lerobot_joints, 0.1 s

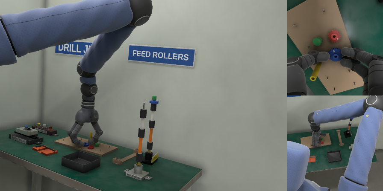R joints 114 -2 -118 113 -55 11 12, 559 178 16, 0 0 -100, -98 -18 0, 26, tips 0 -25 158, 15 23 160, -15 24 160. Torso joints 555. Camera 221 -1060 441, 44 89 -13, 90 -43 9
{"j1.pos": 113.5, "j2.pos": -1.9, "j3.pos": -118.3, "j4.pos": 112.8, "j5.pos": -54.6, "j6.pos": 11.1, "j7.pos": 11.6, "grip.pos": 17, "thumb_x.pos": 0.0, "thumb_y.pos": -24.7, "thumb_z.pos": 157.9, "index_x.pos": 15.2, "index_y.pos": 23.4, "index_z.pos": 159.6, "middle_x.pos": -15.2, "middle_y.pos": 23.7, "middle_z.pos": 159.7, "t1.pos": 555.0}

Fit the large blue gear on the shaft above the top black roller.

{"j1.pos": 113.5, "j2.pos": -1.9, "j3.pos": -118.3, "j4.pos": 112.8, "j5.pos": -54.6, "j6.pos": 11.1, "j7.pos": 11.6, "grip.pos": 16, "thumb_x.pos": 0.0, "thumb_y.pos": -26.7, "thumb_z.pos": 158.4, "index_x.pos": 15.2, "index_y.pos": 20.7, "index_z.pos": 160.1, "middle_x.pos": -15.2, "middle_y.pos": 21.0, "middle_z.pos": 160.2, "t1.pos": 555.0}
